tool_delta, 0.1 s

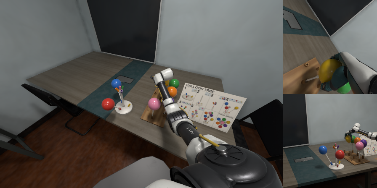R 195 518 686, 17 97 17, 1 -18 98, 82, tips 15 1 125, 21 99 126, 4 96 125, -12 94 122, -27 91 108. Base. Camera 750, 0 69 72, 100 0 0

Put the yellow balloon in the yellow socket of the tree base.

R506499482500502500484t500503500i500499500m500498500r500499500l500503499 B500500500
